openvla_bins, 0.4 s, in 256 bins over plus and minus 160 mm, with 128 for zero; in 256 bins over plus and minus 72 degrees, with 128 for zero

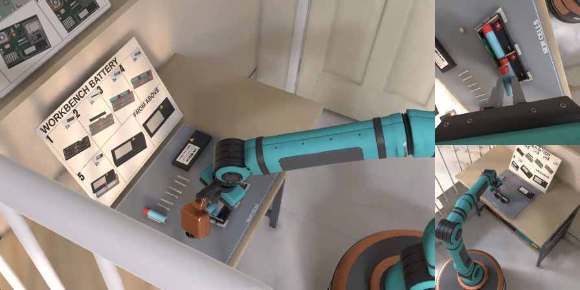R -3 152 1263, -16 52 84, 72 65 -26, 17. Camera 1940, 0 -65 -76

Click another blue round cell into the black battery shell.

142 135 133 130 116 117 0
